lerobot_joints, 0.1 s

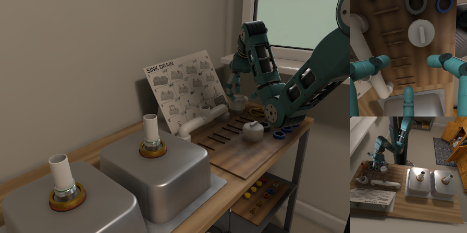R joints 70 29 115 -10 -105 -171, 220 -423 185, 0 0 -100, -10 100 0, 66, tips 0 -41 148, 36 21 149, -36 21 148. Torso joints 612. Base. Camera 431 532 553, 3 -90 -43, -100 -2 -4
{"j1.pos": 69.5, "j2.pos": 28.8, "j3.pos": 115.3, "j4.pos": -9.6, "j5.pos": -105.0, "j6.pos": -170.8, "grip.pos": 45, "thumb_x.pos": 0.0, "thumb_y.pos": -41.5, "thumb_z.pos": 148.3, "index_x.pos": 36.0, "index_y.pos": 20.8, "index_z.pos": 148.8, "middle_x.pos": -35.8, "middle_y.pos": 20.7, "middle_z.pos": 148.4, "t1.pos": 612.4, "forward.pos": 0.0, "left.pos": 0.0, "turn_left.pos": 0.0}

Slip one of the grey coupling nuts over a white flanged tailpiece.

{"j1.pos": 75.6, "j2.pos": 28.5, "j3.pos": 110.2, "j4.pos": -9.4, "j5.pos": -99.7, "j6.pos": -170.7, "grip.pos": 45, "thumb_x.pos": 0.0, "thumb_y.pos": -41.4, "thumb_z.pos": 148.9, "index_x.pos": 35.9, "index_y.pos": 20.7, "index_z.pos": 148.8, "middle_x.pos": -35.1, "middle_y.pos": 20.2, "middle_z.pos": 148.1, "t1.pos": 612.4, "forward.pos": 0.1, "left.pos": 0.0, "turn_left.pos": 0.0}
